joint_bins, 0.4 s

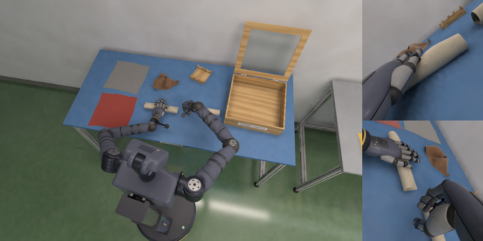R joints 79 25 -83 83 77 -54 4, 608 -8 952, 0 0 -100, 60 80 0, 18, tips 15 30 125, 21 63 125, 4 64 125, -12 63 122, -28 66 109. L joints 41 42 -73 99 -17 -60 89, 616 196 825, 49 5 -87, -86 -10 -49, 29, tips 55 -105 74, 27 -143 97, 4 -153 102, -17 -145 98, -40 -122 85. Torso joints 702. Base. Camera -147 -277 2341, 43 18 -88, 33 -94 -4

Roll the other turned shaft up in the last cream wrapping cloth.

128 128 128 128 128 128 128 48 128 128 128 128 128 128 128 128 128 128 128 128 128 128 128 137 121 130 110 142 138 118 83 129 129 129 128 128 128 128 128 128 128 128 128 128 128 128 128 128 128 128
